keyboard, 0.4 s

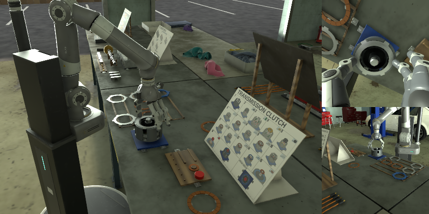R -57 633 1138, 0 100 0, 73 0 -69, 101, tips 0 -64 176, 30 95 176, 0 60 179, -30 95 176. Base. Camera 1601, 0 45 89, 100 0 0

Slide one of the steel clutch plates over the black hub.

> f7 x15
